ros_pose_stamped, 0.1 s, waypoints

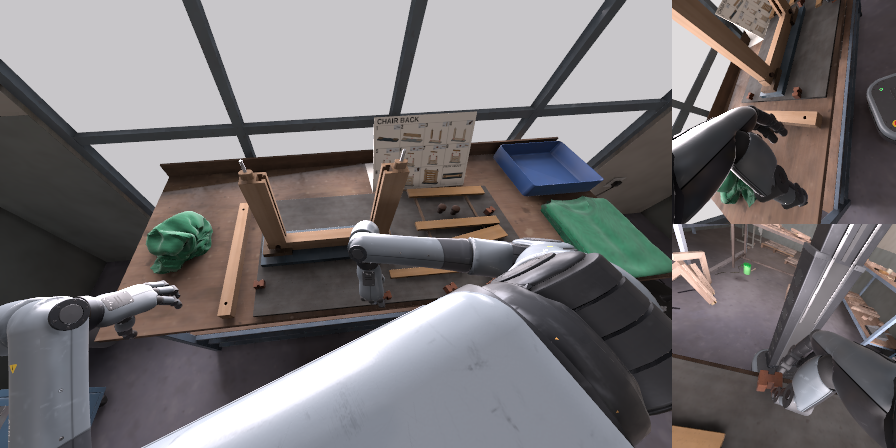R 258 -240 47, -9 -28 -96, -85 53 -7, 6, tips 16 31 123, 25 62 124, 6 45 64, -14 42 57. L 407 317 175, 3 22 -97, -48 86 18, 80, tips 17 1 123, 28 -94 125, 6 -95 125, -17 -95 121. Base. Head -24 55. Camera 116 -29 742, 52 -23 -82, -41 -91 0
right_pose: {position: {x: 0.2579, y: -0.2401, z: 0.0470}, orientation: {x: 0.476, y: -0.867, z: 0.102, w: 0.109}}
right_gripper: {position: 0.0063}
right_thumb: {thumb_x: 0.0164, thumb_y: 0.0306, thumb_z: 0.1230}
right_index: {index_x: 0.0249, index_y: 0.0622, index_z: 0.1245}
right_middle: {middle_x: 0.0056, middle_y: 0.0446, middle_z: 0.0637}
right_ring: {ring_x: -0.0135, ring_y: 0.0425, ring_z: 0.0568}
left_pose: {position: {x: 0.4069, y: 0.3170, z: 0.1754}, orientation: {x: -0.242, y: 0.963, z: 0.105, w: 0.044}}
left_gripper: {position: 0.0796}
left_thumb: {thumb_x: 0.0169, thumb_y: 0.0014, thumb_z: 0.1235}
left_index: {index_x: 0.0279, index_y: -0.0944, index_z: 0.1251}
left_middle: {middle_x: 0.0056, middle_y: -0.0950, middle_z: 0.1246}
left_ring: {ring_x: -0.0169, ring_y: -0.0950, ring_z: 0.1212}
base: {forward: 0.0000, left: 0.0000, turn_left: 0.000}
head: {pan: -0.418, tilt: 0.960}

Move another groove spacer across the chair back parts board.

right_pose: {position: {x: 0.2581, y: -0.2396, z: 0.0332}, orientation: {x: 0.476, y: -0.867, z: 0.102, w: 0.106}}
right_gripper: {position: 0.0000}
right_thumb: {thumb_x: 0.0203, thumb_y: 0.0483, thumb_z: 0.1171}
right_index: {index_x: 0.0231, index_y: 0.0447, index_z: 0.1178}
right_middle: {middle_x: 0.0056, middle_y: 0.0446, middle_z: 0.0636}
right_ring: {ring_x: -0.0133, ring_y: 0.0417, ring_z: 0.0573}
left_pose: {position: {x: 0.4070, y: 0.3167, z: 0.1757}, orientation: {x: -0.242, y: 0.963, z: 0.105, w: 0.044}}
left_gripper: {position: 0.0805}
left_thumb: {thumb_x: 0.0170, thumb_y: 0.0014, thumb_z: 0.1234}
left_index: {index_x: 0.0280, index_y: -0.0944, index_z: 0.1250}
left_middle: {middle_x: 0.0056, middle_y: -0.0949, middle_z: 0.1245}
left_ring: {ring_x: -0.0169, ring_y: -0.0952, ring_z: 0.1212}
base: {forward: 0.0003, left: -0.0001, turn_left: 0.000}
head: {pan: -0.411, tilt: 0.956}
